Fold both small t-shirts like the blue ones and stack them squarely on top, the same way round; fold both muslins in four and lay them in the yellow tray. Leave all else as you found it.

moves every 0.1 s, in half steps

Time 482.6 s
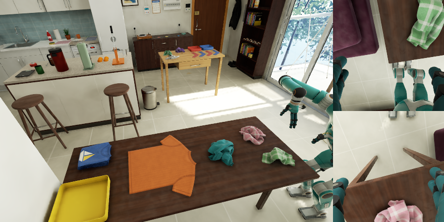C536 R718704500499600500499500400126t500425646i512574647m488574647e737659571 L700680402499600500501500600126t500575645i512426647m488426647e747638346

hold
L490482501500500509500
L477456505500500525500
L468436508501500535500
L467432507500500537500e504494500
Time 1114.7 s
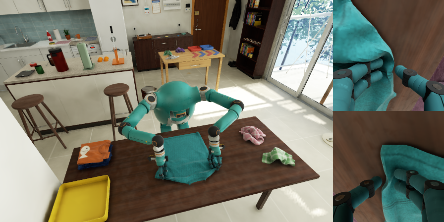C536 R486729408510594467515531594022t500479645i512518647m488518646e420688470 L567729419504590456540458418022t500521645i512481646m488481646e617668498

R500498500i500503500m500503500 L501496498i500497500m500497500
R500496500
L500498500t500499500
R501498498 L500498500
R501498498
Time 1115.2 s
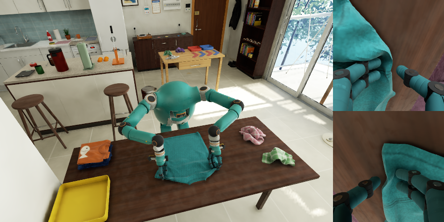C536 R486729408510594467515531594024t500479645i512520646m488520646e420687470 L567728418504590456540458418024t500521645i512480646m488480646e617668498

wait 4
L499500502
hold
hold
hold
R498486504 L500488504
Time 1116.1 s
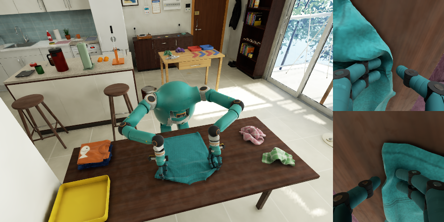C536 R486729408510594467515531594024t500479645i512520646m488520646e420687470 L567728419504590456540458418024t500521645i512480646m488480646e617668498

R498472508 L498474508
R499464511 L497466510
R499464513503498499500 L500466512502502501500
R497460526507494499500 L505458528510508503500
R497452539513488498500 L512452548518516505500
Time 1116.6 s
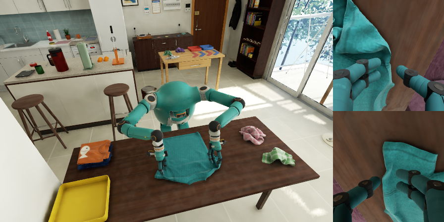C536 R485720412511594469513529595024t500479645i512520646m488520646e419683470 L567719423502591458538461416024t500521645i512480646m488480646e619664500

R496448548515484497500 L514450558522522505500
R496450553515482497500 L514450558522522505500
R495450550515482497500 L515450556522522505500
R497452546514484499500 L514452553522520505500
R498470529510490499500 L507470533514512503500
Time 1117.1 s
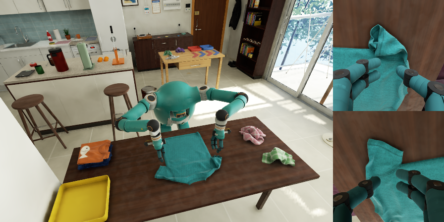C536 R484706425517597484499517599024t500479645i512520646m488520646e416677472 L570706438491597477522480405024t500521645i512480646m488480646e625658507

R499492511504496500500 L501490510506504501500
L500500500
R501500498
hold
B500495500
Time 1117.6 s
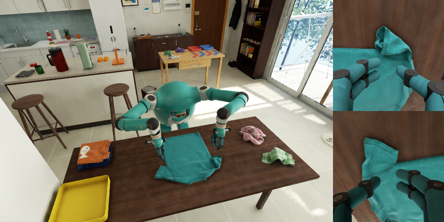C536 R484705427517597486497515599024t500479645i512520646m488520646e416677472 L571705440490598480520483404024t500521645i512480646m488480646e626658507

B501487500
L496500498500500500500 B502479500
B503473500
B504471500
B504472500
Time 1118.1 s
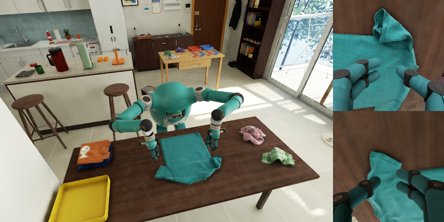C536 R473705423517598486497515599024t500479645i512520646m488520646e405677468 L560705436490598480520483404024t500521645i512480646m488480646e615658504

B503476499
B501483499
hold
hold
hold
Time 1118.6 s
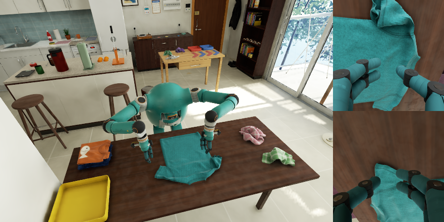C536 R466705421517597486497515599024t500479645i512520646m488520646e398677466 L552705434490598480520482404024t500521645i512480646m488480646e608658501

hold
hold
hold
hold
R510500519504508502500t500499500i500502500m500502500 L501504498506512494500t500504500i500497500m500497500
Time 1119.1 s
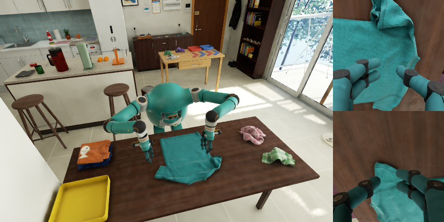C536 R466705421517598486497515599024t500479645i512520646m488520646e398677466 L553705434490598480520483404024t500521645i512480646m488480646e608658502

R521502537506518501500 L500508496509526487500t500510500i500490500m500490500
R524504543506520501500 L498510495510532485500m500491500
R523504545508520502500 L499510493512532486500
R523502545508520502500e506486497 L499510493512530486500
R523502545508520502500e505476498 L498510495510530485500
